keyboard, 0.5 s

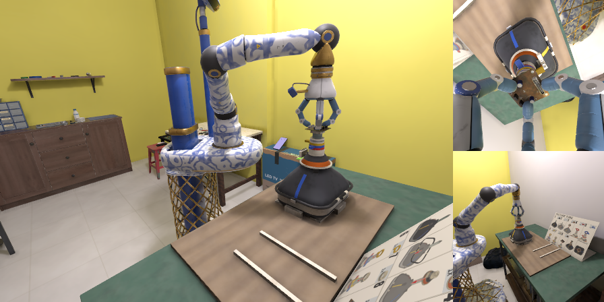R 276 165 656, -1 100 0, 34 0 94, 40, tips 0 -28 132, 27 15 133, -22 12 131. Base. Camera 435, -2 32 95, 100 6 0

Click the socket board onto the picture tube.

> r17 z11 thumb 0 -4 3 index 2 2 2 middle -6 4 3
